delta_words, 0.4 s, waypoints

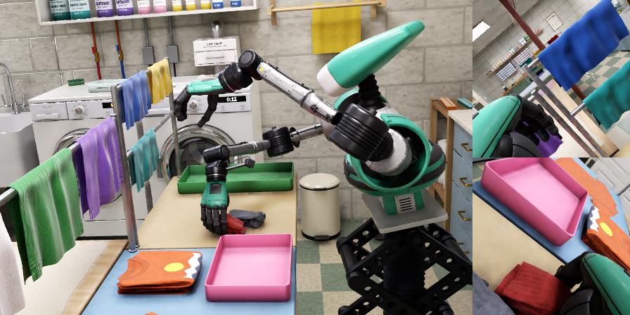R -89 660 1482, 0 100 0, -9 0 -100, 17, tips 15 29 125, 21 62 126, 4 61 126, -13 56 122, -27 58 109. L -136 304 1381, -40 91 12, 87 42 -25, 32, tips 15 -23 124, 21 -70 125, 4 -71 126, -12 -71 122, -27 -74 109. Base. Camera 675, -2 29 96, 100 8 0

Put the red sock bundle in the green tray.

R right 1 down 2 near 1 close 6t500504500i500497499m500497500r500498500l500498500 L right 0 open 1t500500500i500500500m500501499r500500500l500500500 B500500500
